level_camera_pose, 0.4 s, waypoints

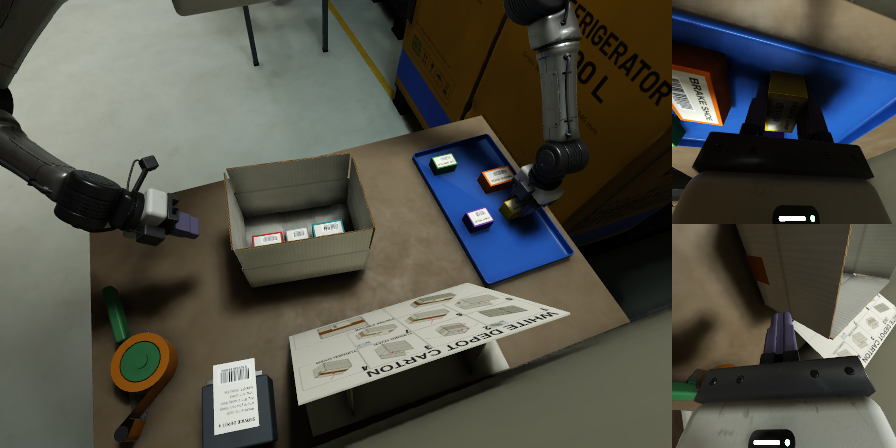R -261 622 338, 66 74 13, 73 -67 15, 0. L 479 771 497, -3 100 -2, 38 0 -92, 36. Base. Camera 808, 2 87 49, 100 -2 0
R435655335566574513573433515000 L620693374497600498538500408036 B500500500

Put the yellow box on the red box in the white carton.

R435656335566574513573433514000 L618681374497600498537500407024
